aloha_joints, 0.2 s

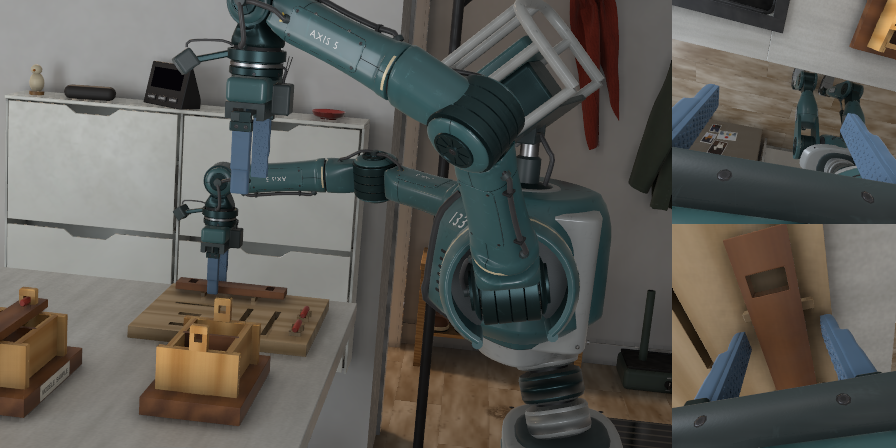R joints 96 45 -107 48 -78 83 2, 581 -443 954, 0 0 -100, 0 -100 0, 63. L joints -12 138 38 82 137 -109 22, 378 335 1313, 0 0 -100, 0 -100 0, 110. Torso joints 404. Base. Camera 124 1651 1545, 11 -97 -21, -99 -12 7
[-0.208, 2.404, 0.656, 1.439, 2.386, -1.906, 0.391, 1.00, 1.668, 0.779, -1.872, 0.838, -1.365, 1.450, 0.037, 0.58, 0.404, 0.000, 0.000, 0.000]

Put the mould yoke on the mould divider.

[-0.208, 2.404, 0.656, 1.439, 2.385, -1.906, 0.391, 1.00, 1.660, 0.779, -1.871, 0.837, -1.366, 1.443, 0.032, 0.23, 0.404, 0.000, 0.000, 0.000]
